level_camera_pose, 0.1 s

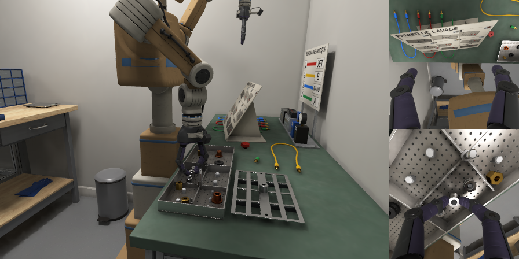R -6 309 678, 0 100 0, -86 0 -51, 14, tips 0 -16 145, 0 15 146. L 237 -139 1245, 0 100 0, -16 0 -99, 126, tips 0 75 146, 0 -74 147. Base. Camera 1218, 0 25 97, 100 -1 0
R499577419500600500414500449014t500500500i500500500 L559465561500600500484500401126t500500500i500500500 B500500500

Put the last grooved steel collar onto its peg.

R499578420500600500414500449000t500501499i500499500
